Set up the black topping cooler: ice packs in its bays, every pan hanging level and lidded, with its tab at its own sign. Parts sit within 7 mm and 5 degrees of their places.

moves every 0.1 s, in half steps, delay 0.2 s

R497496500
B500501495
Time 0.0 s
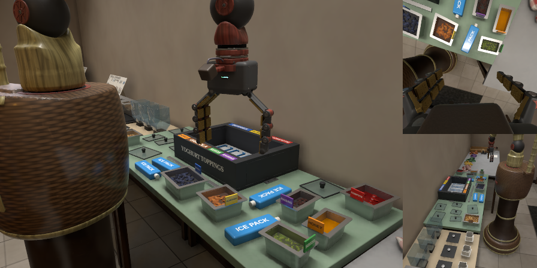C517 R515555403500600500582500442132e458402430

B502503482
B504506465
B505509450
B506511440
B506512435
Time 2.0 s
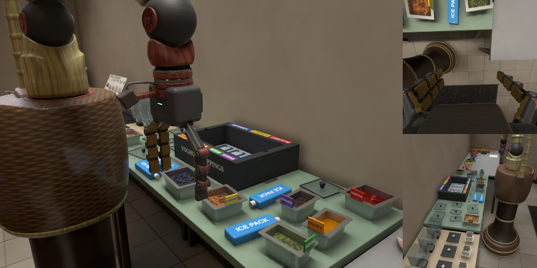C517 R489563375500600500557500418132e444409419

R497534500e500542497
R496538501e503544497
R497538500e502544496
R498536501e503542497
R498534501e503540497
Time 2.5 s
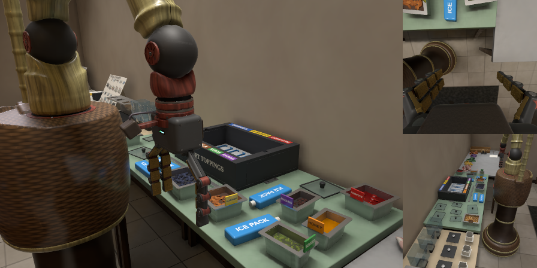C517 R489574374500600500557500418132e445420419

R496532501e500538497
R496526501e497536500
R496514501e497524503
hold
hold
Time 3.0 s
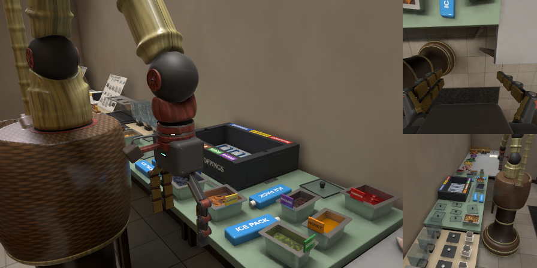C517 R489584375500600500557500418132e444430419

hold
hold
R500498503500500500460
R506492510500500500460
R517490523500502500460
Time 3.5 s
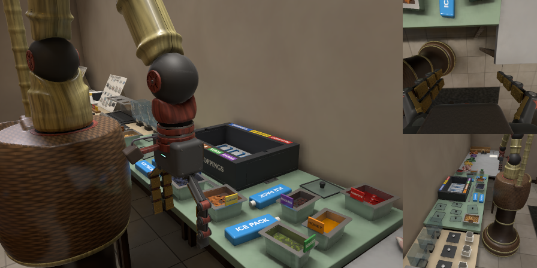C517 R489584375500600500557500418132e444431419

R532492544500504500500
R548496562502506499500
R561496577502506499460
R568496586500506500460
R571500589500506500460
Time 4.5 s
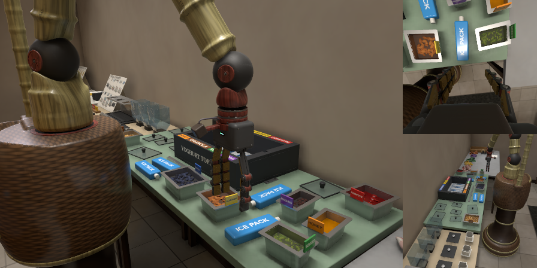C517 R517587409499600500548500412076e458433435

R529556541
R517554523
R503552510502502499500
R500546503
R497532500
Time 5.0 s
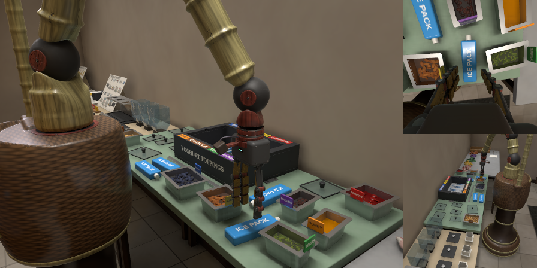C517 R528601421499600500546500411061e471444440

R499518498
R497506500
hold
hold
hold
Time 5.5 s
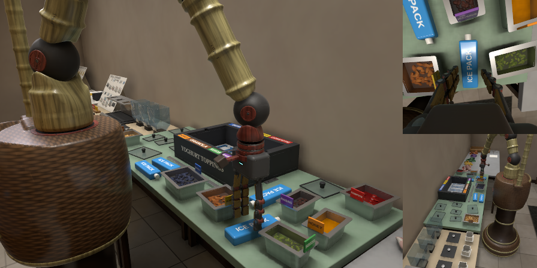C517 R527608421500600500545500411061e475450439

hold
R496494501
hold
hold
R497496500
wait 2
R498504501
R500514500
R500522500
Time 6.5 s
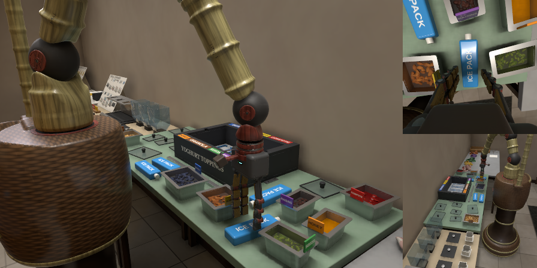C517 R527608421500600500545500411061e475450439

R497524500
R497520500
R497514500
R496506501
hold
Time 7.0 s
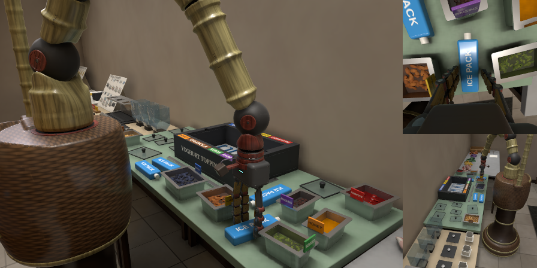C517 R528614421500600500545500411061e477454438

R498496501
hold
hold
hold
R497496500500500500475
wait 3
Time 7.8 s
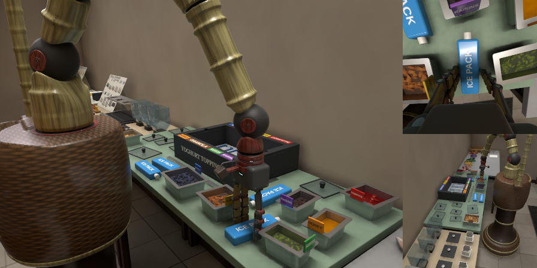C517 R528615421500600500545500411061e478455438

hold
hold
hold
hold
hold
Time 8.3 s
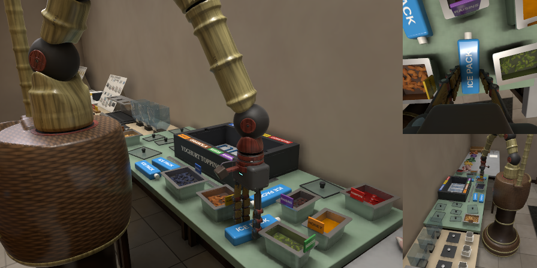C517 R527615421499600500545500411050e478455438

hold
hold
hold
R497484500
R497466500
R498440501
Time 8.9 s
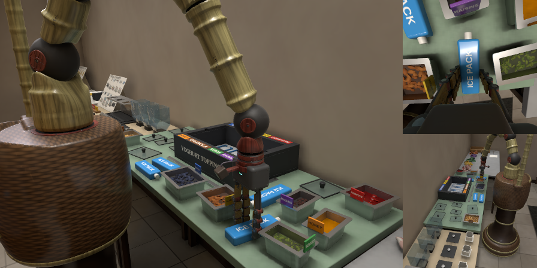C517 R527615421499600500545500411049e478455438

R497418505
R500402518
R504400536500498500500
R508412564500496500500
R510430589
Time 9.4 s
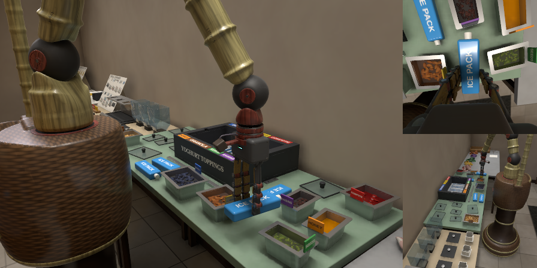C517 R527599423500600500545500411049e471443441

R514454606500496500500
R515476613501496502500
R515490616503496500500
R514496615503496500500
R514496615502494499500
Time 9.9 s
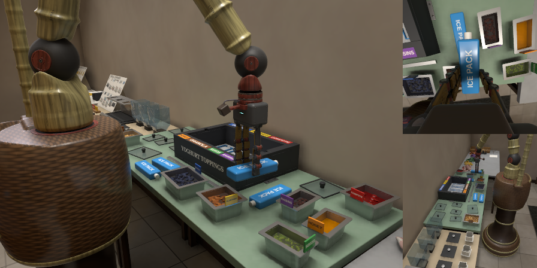C517 R531584450499600499548499412049e465433456

R515496616
R514496617502496499500
R514496617503494500500
R515494616
R514496615502496499500
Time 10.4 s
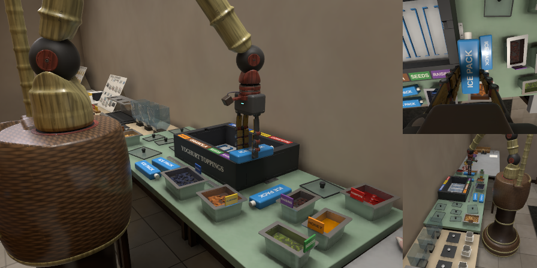C517 R536584481500600499552499414049e467434471

R513500610502496499500
R512508603503496500500
R511528583
R508550562503498497500
R504570536503498497500
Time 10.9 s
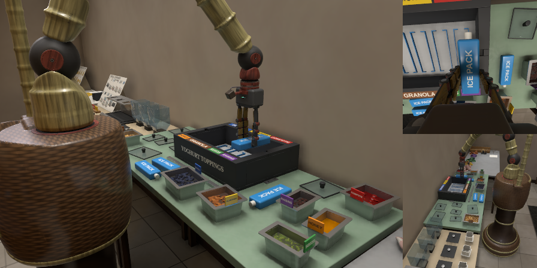C517 R539585507499600499554500416049e470439487

R500576516
R498570504
R500554500
R499534498
R499518498
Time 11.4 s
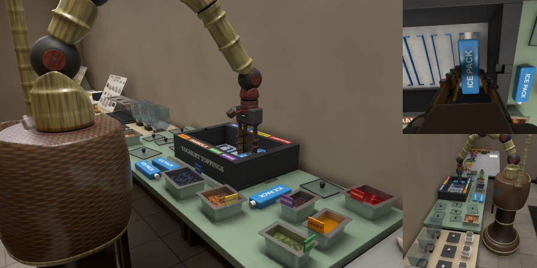C517 R541603517499600500555500417049e478452494

R499504498
R497498500
hold
hold
R500498497500498500500
R500502497
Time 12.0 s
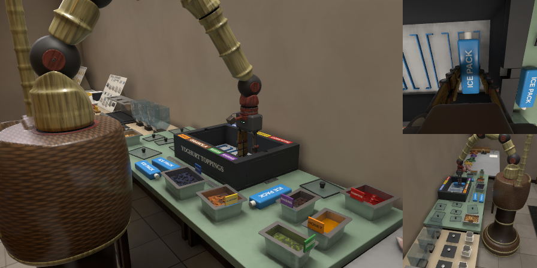C517 R541609517500600500555500417049e480456494

R500508497
R499512498
R497510500
R497506500
hold
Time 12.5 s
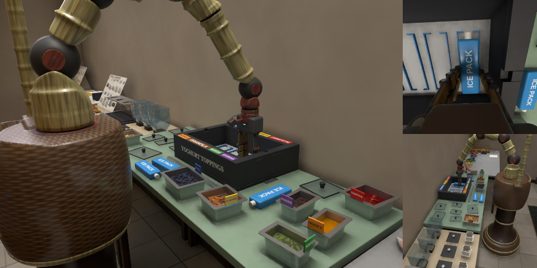C517 R541610517500600500556500417049e481458495

hold
hold
R497496500500498500517
hold
hold
hold
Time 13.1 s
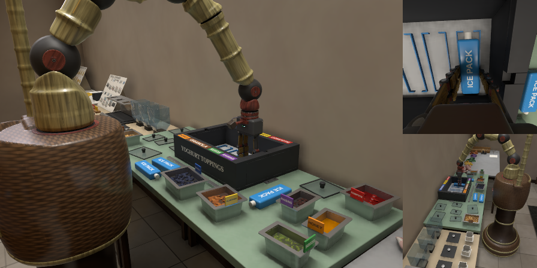C517 R541612517500600500556500417049e482458495

hold
hold
hold
hold
hold
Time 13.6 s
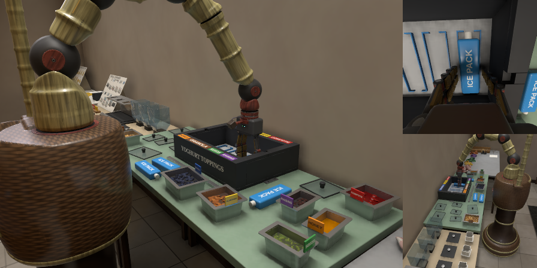C517 R541612517500600500557500418066e482458495

hold
R497484500
R497466500
R499438498
R499418498500502500500
R497408497500506500500
R499414493498512501500
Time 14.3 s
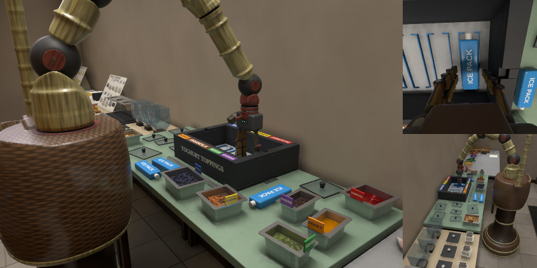C517 R541606517500600500557500418066e479454494

R503436485498526501500
R505462478500542500500
R505484466500558500500
R507494459500570500500
R506498455500576500500
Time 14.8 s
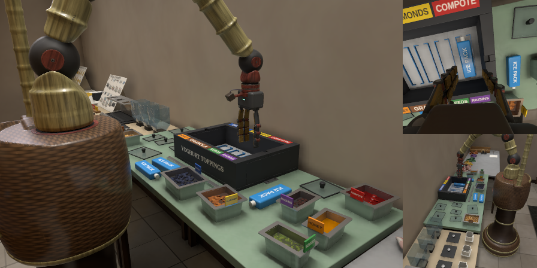C517 R542587514501600500539500408066e472442490

R505496454500578500500
R506496455500578500500
R506498455500578500500
R508498457500578500500
R506496455500578500500
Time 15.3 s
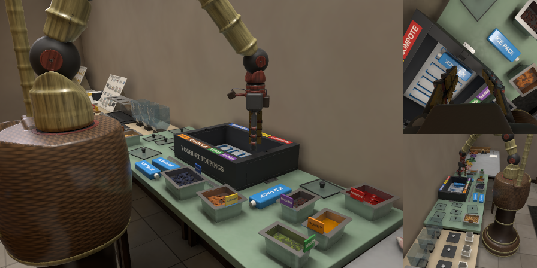C517 R544587502501600500470500405066e473441484

R508496457500578500500
R506496455498578501500
R505496456498578501500
R506496458499578498500
R506496458499578498500
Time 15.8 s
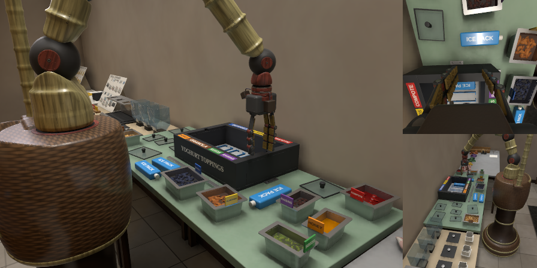C517 R547587491500600500417500444066e475441478

R505498456499578498500
R506504458500578500500
R508512457500578500500
R508526457500576500500
R506540458499574498500
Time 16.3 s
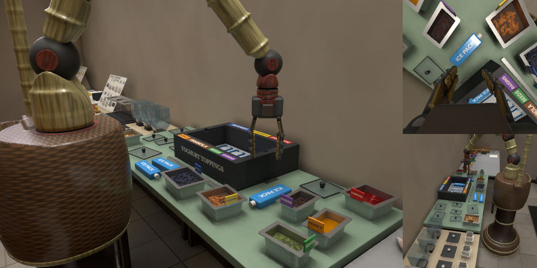C517 R549587479500600500401500514066e477442471

R503552466499564498500
R503554473499552498500
R500552482499536498500
R500546487499522498500
R498534494500512500500
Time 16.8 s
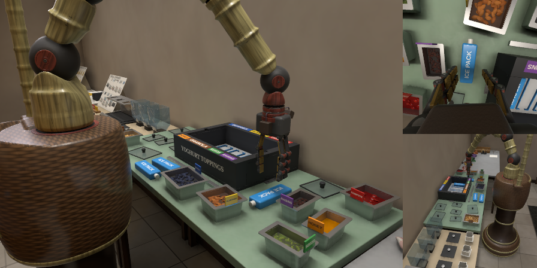C517 R552600468500600500434500575066e483450466

R499518498
R497506500
hold
hold
hold
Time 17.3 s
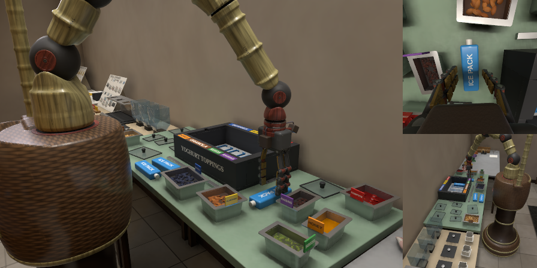C517 R552609466499600500443500582066e487457465

R496504501
R493514501500500497500
R491522502
R496522501
R497520500
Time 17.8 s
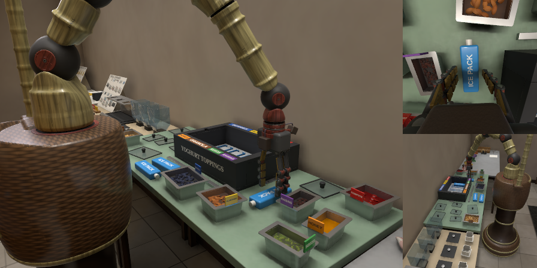C517 R552610466500600500443500582066e487457465

R497514500
R497506500
hold
hold
hold
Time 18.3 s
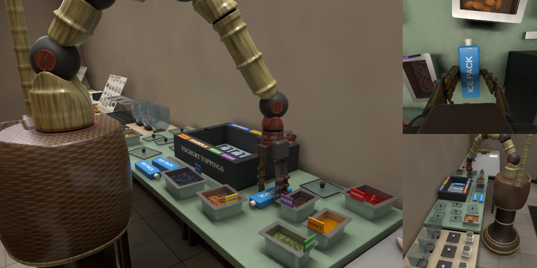C517 R551616466501600500443500582066e489461466

R498496501500500500470
hold
hold
hold
hold
hold
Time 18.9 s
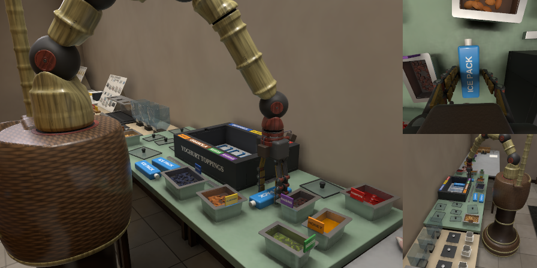C517 R551616466500600500443500582066e489461466

hold
hold
hold
hold
hold
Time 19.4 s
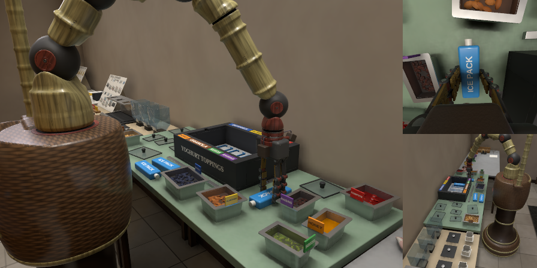C517 R551616466501600500443500582050e489461466

hold
hold
hold
R497482500
R496464501
R497436505500494500500
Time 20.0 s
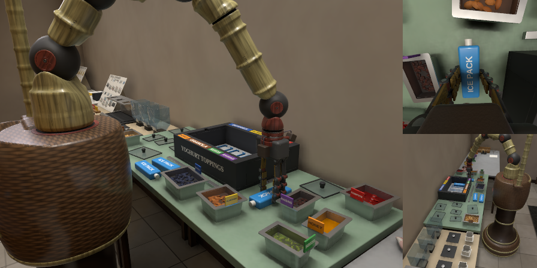C517 R551616466501600500443500582049e489461466

R493414511500486500500
R493398522500474500500
R489398533498458501500
R486412549498440501500
R484432558501428502500
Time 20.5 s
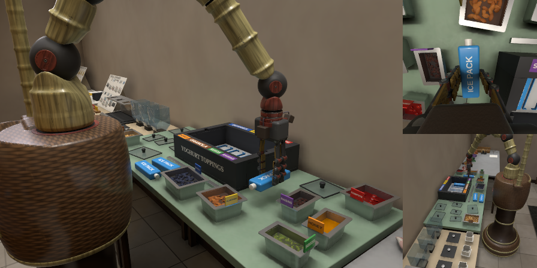C517 R550599468501600500434501576049e481449467

R481460561501422502500
R482480562500420500500
R480492562500420500500
R480496562500422500500
R480496562500422500500
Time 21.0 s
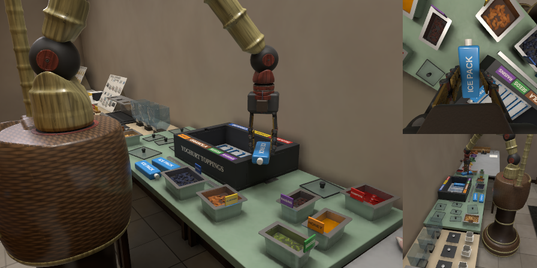C517 R547584482501600500404501527049e473439474

R482494562500422500500
R482494562500422500500
R481496561501420502500
R481496561501420502500
R481496561500422500500
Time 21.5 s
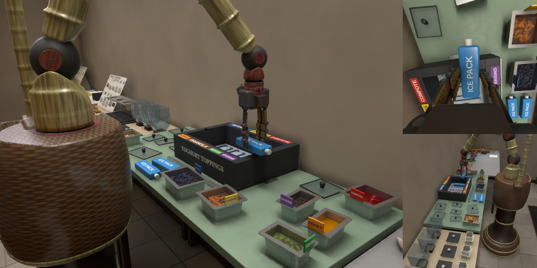C517 R542584500501600499415500448049e471438483

R480496562500422500500
R480496562500422500500
R481496561502422499500
R483502560503422500500
R481524558501424502500
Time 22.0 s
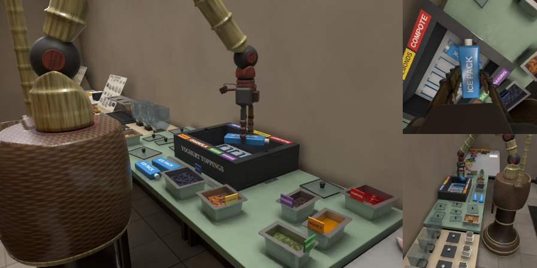C517 R537584517500600499474499404049e469438492

R484548556500428500500
R487568546500438500500
R489576536502452499500
R490570522502468499500
R493554511502480499500
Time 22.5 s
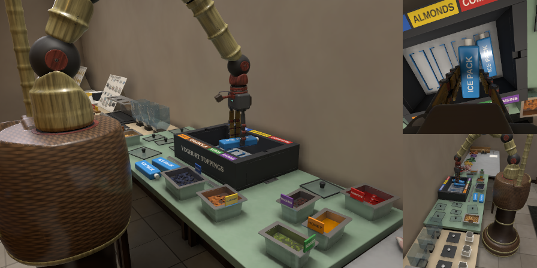C517 R533592532500600500536500407049e471446501

R497534503
R499518498
R499506498
hold
R499496498
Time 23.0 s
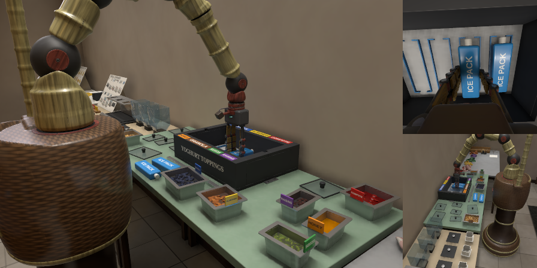C517 R532609537500600500556500417049e475455506

hold
hold
hold
R500496497
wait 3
R502498496500498500500
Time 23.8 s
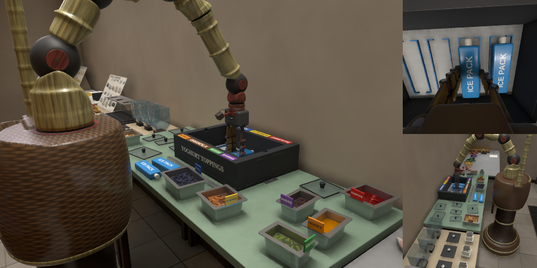C517 R532609536500600500555500417049e475456506

R505502496
R503506497
R502508499
R500508500
R499506498
hold
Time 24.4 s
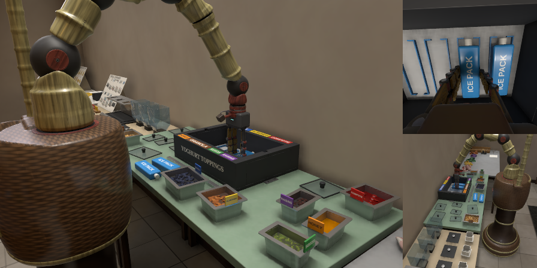C517 R533611536500600500556500417049e477458506

R497498497
hold
hold
R499498498500500500510
R499498498500500500509
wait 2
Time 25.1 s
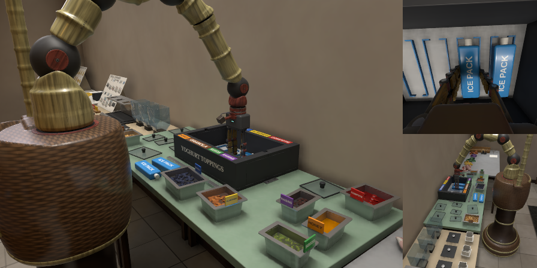C517 R533613536500600500556500417049e477459506

hold
hold
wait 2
R499482498
R497464500
R490438498500504500500
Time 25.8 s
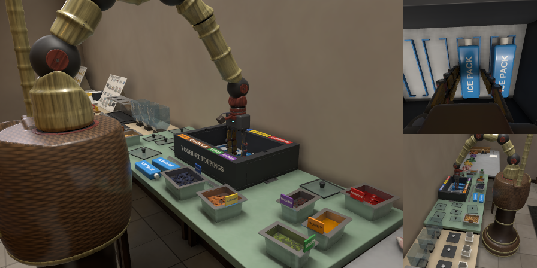C517 R533613536500600500556500417058e477459506

R478416495500510500500
R451406492500524500500
R423412490501538502500
R400436488501550502500
R388460486501556502500
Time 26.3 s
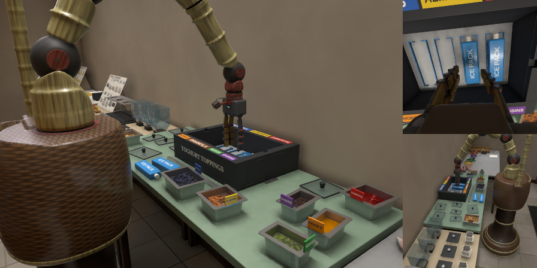C517 R528596535500600500548500412058e468445503

R379484485501560502500
R379494485501560502500
R379500482503560503500e440476491
R379500482503560503500e440478491
R379504482501560502500e444480496
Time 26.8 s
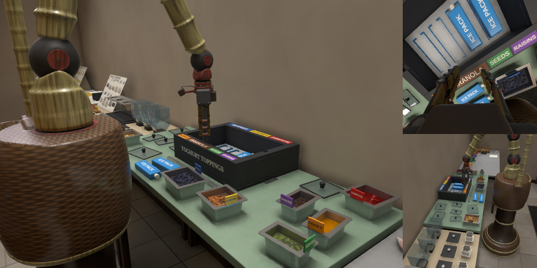C517 R501586532501600502504502400058e449429498

R381510484503560500500e449486499
R382528482503560500500
R385542483501558502500
R398552485501552502500
R413558488503546500500
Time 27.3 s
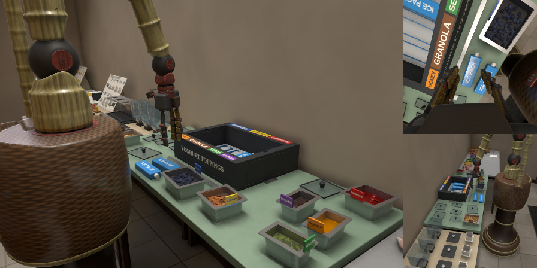C517 R469589528504600503450504414058e433425497

R436556489503534500500
R458548491503520500500
R479536494501510502500
R493522498501504502500
R500510500
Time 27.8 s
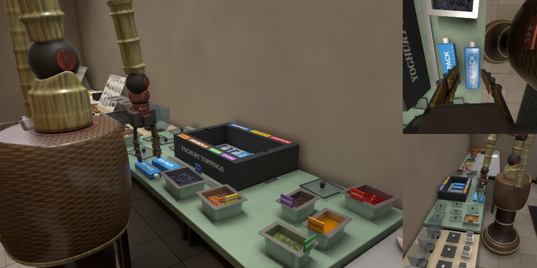C517 R445605525505600502419505442058e426435501

hold
hold
hold
R496504495
R496510495
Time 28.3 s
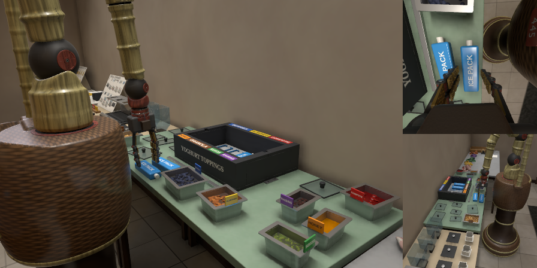C517 R444608525504600502418505443058e427437503

R497516497
R499518498
R500516497
R500510497
hold
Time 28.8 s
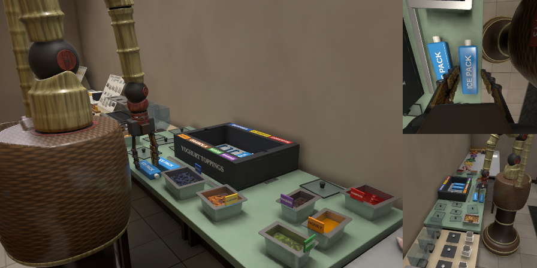C517 R443611525504600502418505443058e427441504

hold
hold
R499498498501500502478
hold
R500498497500500500500
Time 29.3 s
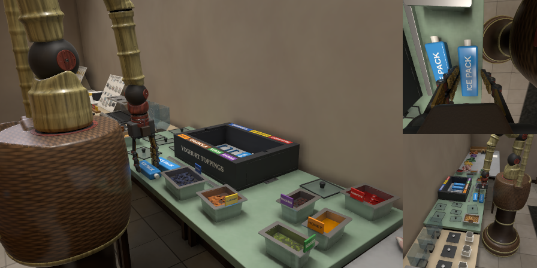C517 R443614524504600503418505443058e427443504

hold
hold
hold
hold
hold
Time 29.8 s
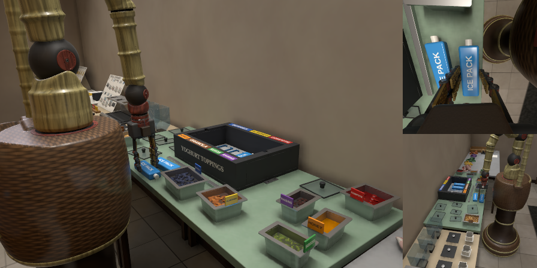C517 R443614524504600503418505443050e428442505

hold
hold
hold
hold
R500486497
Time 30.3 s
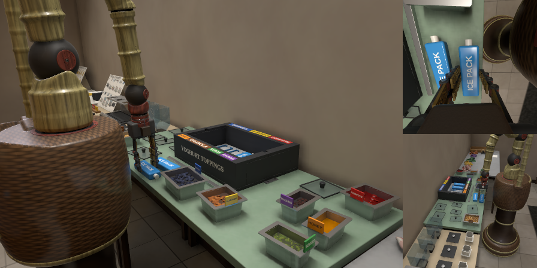C517 R443614525504600503418505443049e428442505

R502470499
R508446503502494499500
R516426510500486500500
R534414524500476500500
R551414535498466501500e508442488
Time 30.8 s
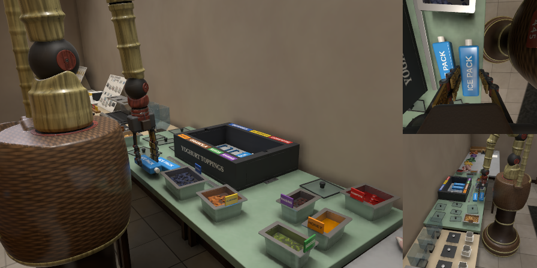C517 R444608525505600504419506442049e427437503

R569418546498454501500
R582422556500444500500
R589444558502440499500
R592466561502440499500
R590484562500438497500
